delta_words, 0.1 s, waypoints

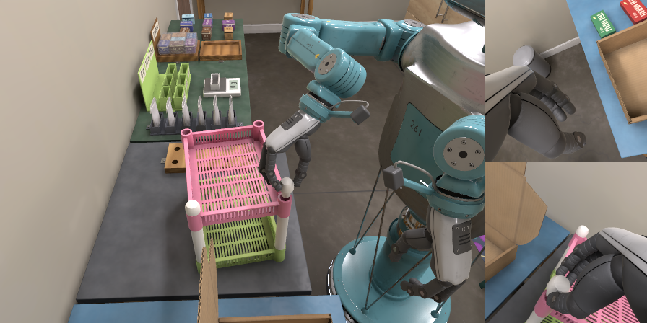R 77 473 454, 5 95 -30, -98 0 -18, 22, tips 16 27 124, 21 65 125, 4 63 126. L 245 484 272, -25 93 28, -32 -35 88, 28, tips 15 -26 124, 22 -68 125, 4 -69 125. Base. Camera 742, -1 68 74, 100 1 0

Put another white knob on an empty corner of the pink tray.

R left 1 down 1 away 1 tipaway 3 tipleft 1 close 15t500512497i500493498m500494498 L right 0 tipleft 1 close 1t500499500i500499500m500500500 B500500500
